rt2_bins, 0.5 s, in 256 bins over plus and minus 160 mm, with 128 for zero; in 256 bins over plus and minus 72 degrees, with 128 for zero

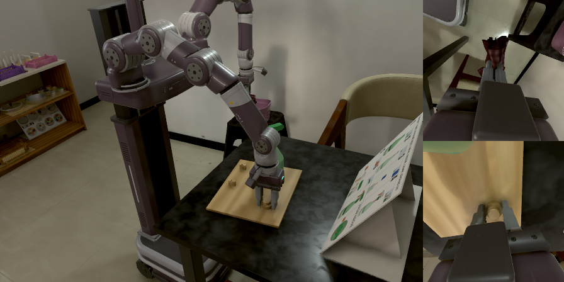R 542 -160 771, 0 -1 -100, 99 13 0, 37. L 118 479 808, -1 0 -100, -19 98 0, 8. Base. Camera 926 -914 1488, -53 69 -49, 82 56 -10

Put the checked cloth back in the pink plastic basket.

0 128 129 128 127 128 128 181 128 128 128 128 128 128 239 128 128 128
